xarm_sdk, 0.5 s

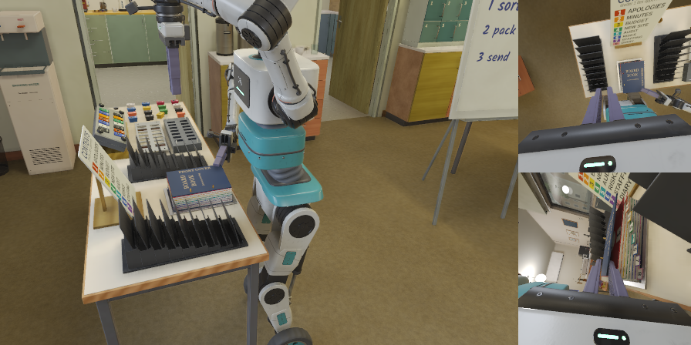R 216 -100 886, 44 89 -15, 1 -17 -99, 17. L 361 146 1267, 0 0 -100, 6 -100 0, 14. Base. Camera 425 1107 1540, -26 -83 -49, -96 29 3
right.set_servo_cartesian([216.1, -100.3, 886.1, -98.5, -5.0, -25.7])
right.set_gripper_position(113)
left.set_servo_cartesian([361.1, 145.9, 1267.0, -179.8, -0.2, 3.5])
left.set_gripper_position(91)
base.move(0.0, 0.0, 0.0)

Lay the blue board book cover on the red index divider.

right.set_servo_cartesian([213.5, -119.3, 886.2, -98.3, -5.0, -25.7])
right.set_gripper_position(121)
left.set_servo_cartesian([361.1, 145.9, 1267.0, -179.7, -0.1, 3.5])
base.move(-0.1, 0.0, 0.0)
